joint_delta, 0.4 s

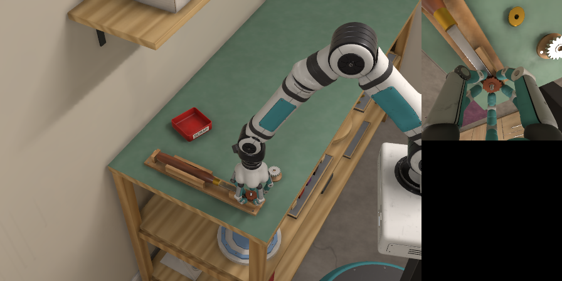R joints 3 35 117 0 28 -167, 522 -25 55, 0 0 -100, -96 28 0, 40, tips 0 -28 146, 26 -8 147, 17 23 146, -16 23 146, -27 -9 146. Torso joints 760. Base. Camera 374 995 1393, 17 -66 -73, -98 -20 -5

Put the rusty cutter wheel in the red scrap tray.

R500492502500507500484t500502499i498500499m498498500r501498500l502502500 B500500500
